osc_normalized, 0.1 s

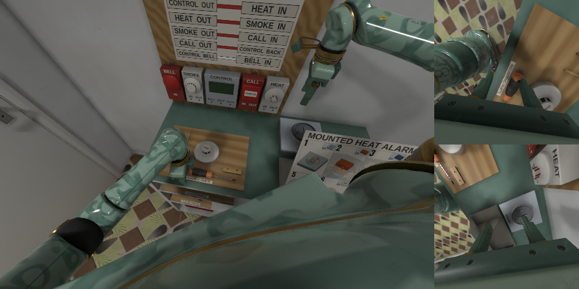R 376 -468 1149, -1 0 -100, 73 -68 -1, 62. L 364 -6 927, -1 1 -100, 91 -42 -1, 56. Base. Camera 91 -28 1512, 50 -21 -84, -38 -92 0

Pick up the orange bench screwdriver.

[0.000, 0.000, 0.000, 0.000, 0.000, 0.000, -0.13, 0.000, 0.000, 0.000, 0.000, 0.000, 0.000, -0.02, -0.012, -0.056, -0.069]
